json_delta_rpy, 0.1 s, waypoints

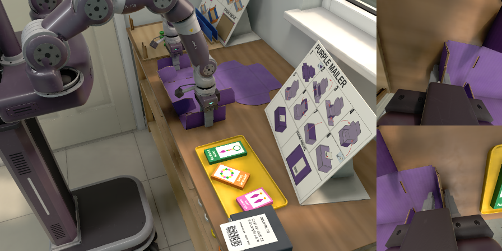R 483 -159 19, 1 0 -100, 1 -100 0, 28. L 485 231 20, -1 0 -100, 0 -100 0, 6. Base. Camera 180 -1038 793, 20 74 -65, 95 -31 -7

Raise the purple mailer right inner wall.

{"right": {"position": {"x": 0.0, "y": -0.4, "z": -0.9}, "rotation": {"roll": 0.0, "pitch": -0.3, "yaw": 0.0}, "grip": 0.00}, "left": {"position": {"x": 0.4, "y": -0.2, "z": -0.7}, "rotation": {"roll": 0.0, "pitch": -0.1, "yaw": -0.1}, "grip": 0.00}, "base": {"forward": -0.1, "left": -0.1, "turn_left": 0.0}}
